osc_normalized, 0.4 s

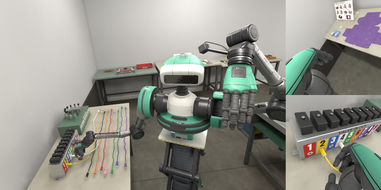R 288 -661 915, 36 -6 -93, -32 -94 -7, 7, tips 18 31 106, 18 63 108, 6 43 74, -10 40 66, -21 39 59. L 407 223 1500, 0 0 -100, -100 0 0, 96, tips 15 12 123, 21 -106 124, 4 -106 125, -13 -107 122, -28 -104 102. Base. Camera 887 200 1766, -81 -42 -40, -42 90 -9

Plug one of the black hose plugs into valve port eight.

[-0.022, 0.287, -0.081, -0.059, 0.005, 0.641, 0.85, 0.000, 0.000, 0.000, 0.000, 0.000, 0.000, 0.000, 0.000, 0.000, 0.000, 0.000, 0.000, 0.000, 0.000, 0.000, 0.000, 0.000, 0.000, 0.000, 0.000, 0.000, -1.00, 0.000, 0.000, 0.000, 0.000, 0.000, 0.000, 0.000, 0.000, 0.000, 0.000, 0.000, 0.000, 0.000, 0.000, 0.000, 0.000, 0.000, 0.000]
